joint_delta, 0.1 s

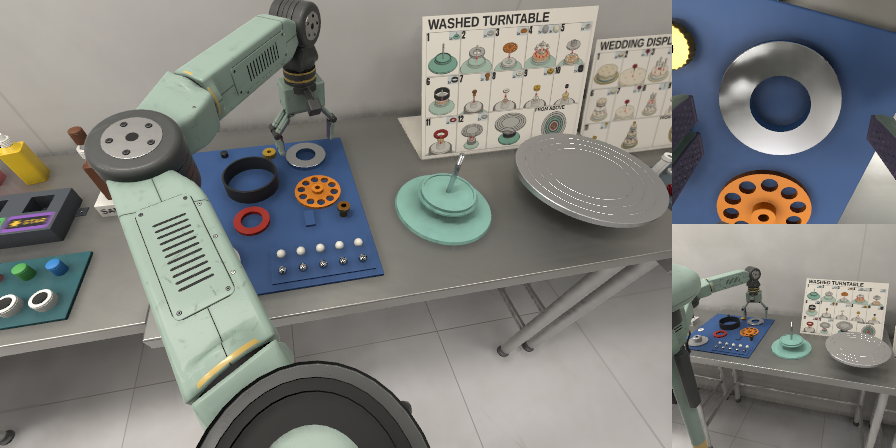R joints -31 102 88 69 79 96 127, 845 -49 53, 0 0 -100, 24 -97 0, 110. Torso joints 561. Base. Head -10 50. Camera 232 -13 486, 63 -11 -77, -17 -99 0

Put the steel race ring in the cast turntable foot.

R499500501498500500491500 B500500500 E500499
